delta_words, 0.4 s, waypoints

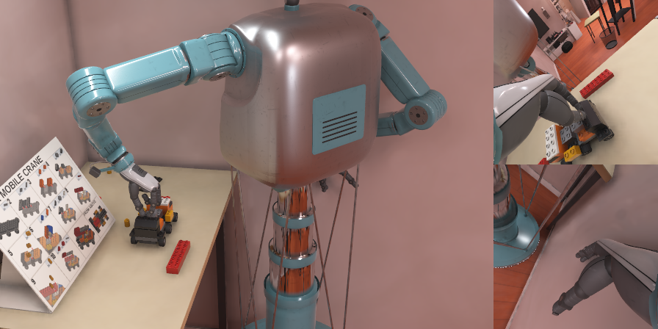R 298 994 1808, 41 91 -5, -78 38 51, 96, tips 15 -12 123, 21 106 124, 4 106 125. L -281 880 1463, -1 100 -4, -99 0 16, 0, tips 15 -37 124, 16 -56 125, 6 -44 74. Base. Camera 982, 0 45 89, 100 1 0

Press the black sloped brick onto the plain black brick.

R right 0t500500500i500500500 L down 4 tipaway 2 tipright 1t499500500i500499500m500500501 B500500500
